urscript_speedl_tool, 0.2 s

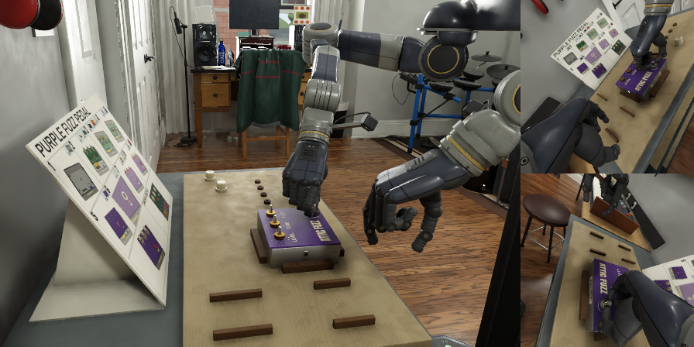R 104 343 720, 1 100 3, -33 3 -94, 5, tips 17 32 105, 18 61 106, 7 43 74, -10 40 66, -22 39 60. L 190 273 495, -2 100 1, 97 2 -25, 28, tips 15 -17 124, 15 -76 125, 6 -43 74, -10 -40 66, -21 -39 59. Base. Camera 405, 0 34 94, 100 -1 0

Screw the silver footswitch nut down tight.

speedl(in_tool([0.002, -0.001, 0.005, 0.00, 0.05, 1.21]), a=5) # right
rq_move(231) # right
set_thumb([0.000, 0.000, 0.000]) # right
set_index([-0.001, 0.005, 0.004]) # right
set_middle([0.000, 0.000, 0.000]) # right
set_ring([0.000, 0.000, 0.000]) # right
set_little([0.000, 0.000, 0.000]) # right
speedl(in_tool([0.000, 0.000, 0.000, 0.00, 0.00, 0.00]), a=5) # left
rq_move(182) # left
set_thumb([0.000, 0.000, 0.000]) # left
set_index([0.000, 0.000, 0.000]) # left
set_middle([0.000, 0.000, 0.000]) # left
set_ring([0.000, 0.000, 0.000]) # left
set_little([0.000, 0.000, 0.000]) # left
set_base([0.000, 0.000, 0.00])
